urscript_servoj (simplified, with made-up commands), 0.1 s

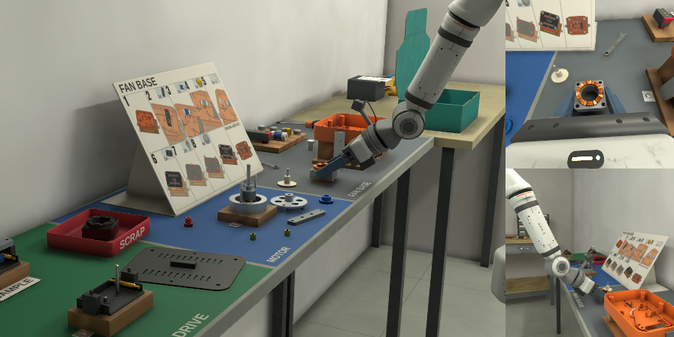R joints -7 25 130 -28 -31 -165, 618 119 27, 74 33 -59, 40 -91 0, 55. Torso joints 362. Camera -414 1533 498, 64 -72 -26, -74 -67 2
servoj([-0.1152, 0.4397, 2.2637, -0.4934, -0.5330, -2.8876])
rq_move(128)
set_torso([0.362])

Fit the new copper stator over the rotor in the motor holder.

servoj([-0.1147, 0.4403, 2.2627, -0.4975, -0.5321, -2.8831])
rq_move(152)
